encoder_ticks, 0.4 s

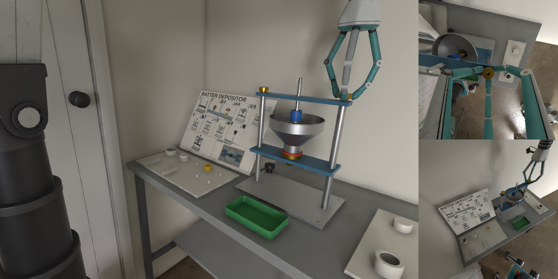R joints 83 88 -82 109 89 -90 154, 439 -556 323, 0 0 -100, -68 -74 0, 27, tips 0 -20 199, 18 10 200, -18 10 199. Torso joints 476. Base. Camera -224 -468 402, 88 36 -32, 38 -93 0
2988,3045,1112,3286,3065,1023,3798,27,0,-20,199,18,10,200,-18,10,199,476,0,0,2048

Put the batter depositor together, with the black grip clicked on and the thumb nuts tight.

2963,3044,1137,3286,3066,1023,3168,34,0,-23,199,21,11,199,-19,12,199,476,0,0,2048
